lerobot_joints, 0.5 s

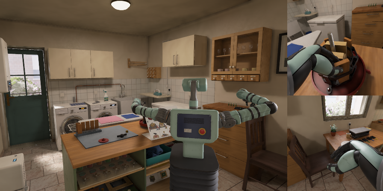R joints 43 105 -14 110 92 -106 164, 504 -516 1172, 69 -2 -73, -3 -100 0, 16, tips 13 25 104, 18 54 106, 3 54 105. L joints 67 80 -50 53 146 -74 17, 606 476 1025, 0 -56 -83, -100 -6 4, 7, tips 13 -28 105, 19 -48 106, 4 -49 105. Torso joints 219. Base. Camera -1269 52 1474, 96 24 -12, 24 -97 -1
{"right_j1.pos": 42.8, "right_j2.pos": 104.9, "right_j3.pos": -14.1, "right_j4.pos": 109.8, "right_j5.pos": 91.5, "right_j6.pos": -105.8, "right_j7.pos": 164.0, "right_grip.pos": 20, "right_thumb_x.pos": 13.0, "right_thumb_y.pos": 25.1, "right_thumb_z.pos": 104.3, "right_index_x.pos": 17.9, "right_index_y.pos": 53.5, "right_index_z.pos": 105.7, "right_middle_x.pos": 3.1, "right_middle_y.pos": 53.5, "right_middle_z.pos": 105.3, "left_j1.pos": 67.1, "left_j2.pos": 80.0, "left_j3.pos": -50.4, "left_j4.pos": 53.3, "left_j5.pos": 145.6, "left_j6.pos": -73.6, "left_j7.pos": 17.4, "left_grip.pos": 9, "left_thumb_x.pos": 13.2, "left_thumb_y.pos": -28.4, "left_thumb_z.pos": 105.1, "left_index_x.pos": 18.8, "left_index_y.pos": -47.6, "left_index_z.pos": 105.5, "left_middle_x.pos": 4.0, "left_middle_y.pos": -48.9, "left_middle_z.pos": 105.1, "t1.pos": 219.4, "forward.pos": 0.0, "left.pos": 0.0, "turn_left.pos": 0.0}

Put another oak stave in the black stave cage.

{"right_j1.pos": 43.0, "right_j2.pos": 104.7, "right_j3.pos": -14.2, "right_j4.pos": 109.7, "right_j5.pos": 91.5, "right_j6.pos": -106.1, "right_j7.pos": 164.0, "right_grip.pos": 20, "right_thumb_x.pos": 12.9, "right_thumb_y.pos": 25.1, "right_thumb_z.pos": 104.3, "right_index_x.pos": 17.9, "right_index_y.pos": 53.9, "right_index_z.pos": 105.7, "right_middle_x.pos": 3.1, "right_middle_y.pos": 53.5, "right_middle_z.pos": 105.3, "left_j1.pos": 65.9, "left_j2.pos": 79.1, "left_j3.pos": -50.2, "left_j4.pos": 52.6, "left_j5.pos": 145.7, "left_j6.pos": -73.1, "left_j7.pos": 16.4, "left_grip.pos": 0, "left_thumb_x.pos": 15.3, "left_thumb_y.pos": -42.6, "left_thumb_z.pos": 100.7, "left_index_x.pos": 17.5, "left_index_y.pos": -38.2, "left_index_z.pos": 101.8, "left_middle_x.pos": 4.1, "left_middle_y.pos": -44.2, "left_middle_z.pos": 103.2, "t1.pos": 219.3, "forward.pos": 0.1, "left.pos": -0.1, "turn_left.pos": 0.0}
